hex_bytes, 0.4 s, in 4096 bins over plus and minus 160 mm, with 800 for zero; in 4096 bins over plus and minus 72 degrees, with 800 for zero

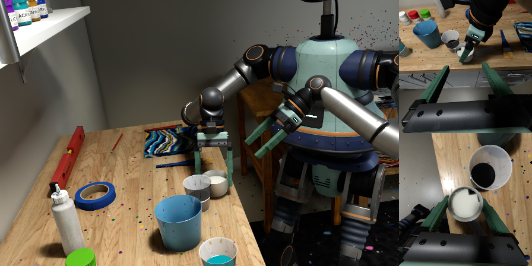R -10 539 885, -5 93 -38, -99 0 13, 74. L 107 454 910, -77 62 -14, -17 1 99, 80. Camera 578, -4 40 92, 100 9 0

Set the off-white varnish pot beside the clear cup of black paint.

7DD80186F80080080019D800800800800800800008
